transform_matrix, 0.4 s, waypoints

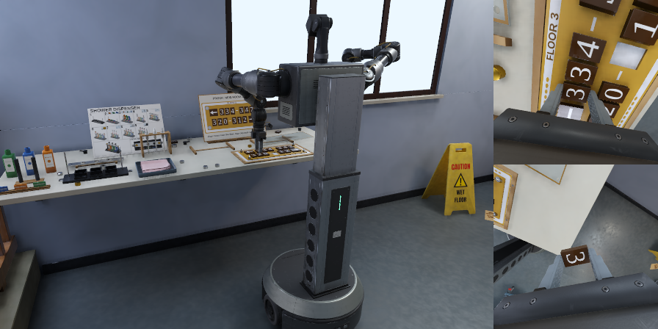R 420 -449 263, 0 0 -100, 62 -78 0, 47. L 440 133 24, 0 0 -100, -100 2 0, 47. Base. Camera -1359 971 646, 87 -37 -34, -39 -92 -1
right matrix: 0.781 0.624 0.002 0.420 0.624 -0.781 0.001 -0.449 0.002 0.001 -1.000 0.263; gripper: 0.047
left matrix: -0.020 -1.000 0.001 0.440 -1.000 0.020 -0.001 0.133 0.001 -0.001 -1.000 0.024; gripper: 0.047
base: 0.000 0.000 0.000

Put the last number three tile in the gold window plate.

right matrix: 0.776 0.631 0.002 0.420 0.631 -0.776 0.001 -0.445 0.002 0.000 -1.000 0.263; gripper: 0.037
left matrix: -0.020 -1.000 0.003 0.440 -1.000 0.020 -0.002 0.133 0.002 -0.003 -1.000 0.025; gripper: 0.057
